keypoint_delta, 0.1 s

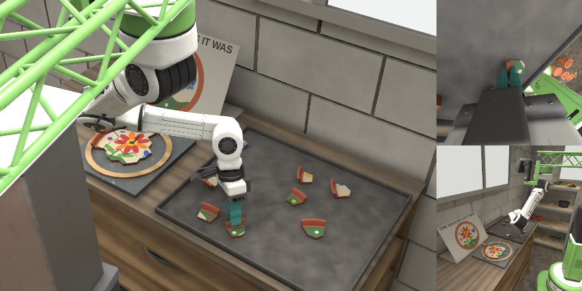R 50 1087 1026, 9 95 -28, 30 -30 -91, 8. Base. Camera 1970, 0 63 77, 100 -1 0

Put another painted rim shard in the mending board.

R500488500502498494498503507 B500500500
